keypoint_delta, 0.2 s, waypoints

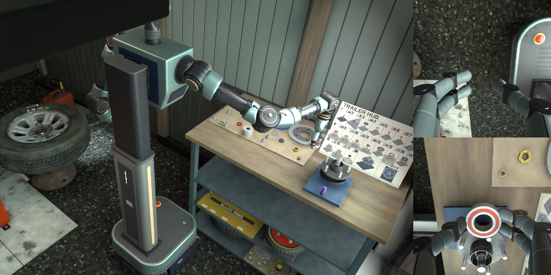R 577 991 1261, 0 100 0, 55 0 84, 41, tips 0 -29 145, 12 29 147, -12 30 147. L -421 1435 1611, -11 99 6, 73 12 -67, 30, tips 0 24 145, 12 -23 147, -12 -23 147. Base. Camera 2028, 4 62 79, 100 -6 0

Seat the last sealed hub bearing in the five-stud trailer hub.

R499499500507499513491499489t500518494i500485496m500485496 L499500500504501497498500503t500500500i500500500m500500500 B501470500
